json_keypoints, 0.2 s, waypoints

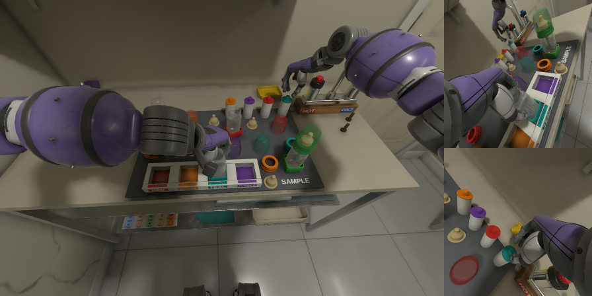R 698 -286 125, 0 0 -100, 92 39 0, 23, tips 15 28 124, 24 66 125, 6 66 125, -10 40 66. L 417 0 107, 1 0 -100, -80 60 0, 45, tips 15 -17 124, 24 -77 125, 6 -76 125, -10 -43 55. Base. Head -3 53. Camera 166 -4 487, 61 -3 -80, -5 -100 0
{"right": {"points": [698.3, -285.4, 244.6, 678.5, -294.4, 124.6, 718.4, -277.3, 124.6], "thumb": [15.1, 27.6, 124.4], "index": [23.7, 66.3, 125.5], "middle": [6.0, 65.8, 125.4], "ring": [-10.1, 40.2, 66.0]}, "left": {"points": [416.5, -0.5, 226.6, 391.5, 19.2, 106.5, 443.4, -19.6, 106.8], "thumb": [15.2, -16.6, 124.5], "index": [23.9, -76.9, 125.5], "middle": [5.9, -76.0, 125.5], "ring": [-10.1, -43.0, 55.5]}, "base": [0.0, 0.0, 0.000], "head": [-0.048, 0.920]}

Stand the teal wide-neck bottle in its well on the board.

{"right": {"points": [698.2, -286.3, 245.3, 678.3, -294.4, 125.3, 718.1, -277.4, 125.3], "thumb": [15.1, 28.5, 124.0], "index": [23.7, 66.2, 125.5], "middle": [6.0, 65.2, 125.0], "ring": [-10.1, 40.2, 65.9]}, "left": {"points": [416.6, -0.5, 231.1, 391.0, 19.5, 110.9, 443.9, -19.8, 111.2], "thumb": [15.2, -16.6, 124.3], "index": [23.8, -77.4, 125.4], "middle": [5.8, -76.6, 125.3], "ring": [-10.1, -43.0, 55.4]}, "base": [0.1, -0.6, 0.000]}
